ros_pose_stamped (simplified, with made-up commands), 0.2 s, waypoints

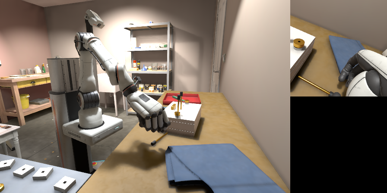R 599 -83 63, 1 16 -99, 100 -3 1, 17, tips 24 39 155, 24 94 157, 9 61 106, -14 57 94, -30 55 85. Base. Camera 931 -650 385, -54 81 -24, 84 55 -2
pose: {position: {x: 0.5986, y: -0.0835, z: 0.0632}, orientation: {x: -0.716, y: -0.694, z: -0.060, w: 0.051}}
gripper: {position: 0.0173}
thumb: {thumb_x: 0.0239, thumb_y: 0.0391, thumb_z: 0.1545}
index: {index_x: 0.0242, index_y: 0.0940, index_z: 0.1566}
middle: {middle_x: 0.0086, middle_y: 0.0615, middle_z: 0.1057}
ring: {ring_x: -0.0141, ring_y: 0.0568, ring_z: 0.0938}
little: {little_x: -0.0301, little_y: 0.0552, little_z: 0.0848}
base: {forward: 0.0000, left: 0.0000, turn_left: 0.000}

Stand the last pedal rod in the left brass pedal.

pose: {position: {x: 0.6022, y: -0.0859, z: 0.0327}, orientation: {x: -0.716, y: -0.688, z: -0.088, w: 0.081}}
gripper: {position: 0.0167}
thumb: {thumb_x: 0.0239, thumb_y: 0.0401, thumb_z: 0.1546}
index: {index_x: 0.0246, index_y: 0.0941, index_z: 0.1570}
middle: {middle_x: 0.0083, middle_y: 0.0615, middle_z: 0.1060}
ring: {ring_x: -0.0142, ring_y: 0.0570, ring_z: 0.0935}
little: {little_x: -0.0298, little_y: 0.0551, little_z: 0.0848}
base: {forward: -0.0001, left: -0.0001, turn_left: 0.000}
